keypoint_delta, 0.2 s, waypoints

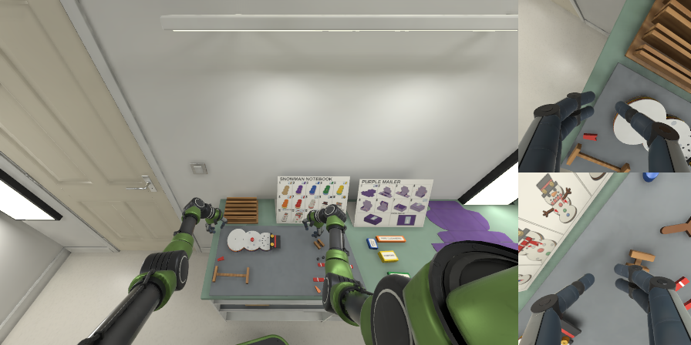R 286 913 509, -2 100 -1, 74 1 -68, 28, tips 0 -23 145, 12 22 146, -12 22 146. L -230 901 519, 0 100 0, 92 0 38, 28, tips 0 23 145, 12 -22 147, -12 -22 146. Base. Camera 1849, 0 68 73, 100 0 0

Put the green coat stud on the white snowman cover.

R589500509518500509486500495t500500500i500500500m500500500 L499500500505499502496499499t500500500i500500500m500499501 B500500500
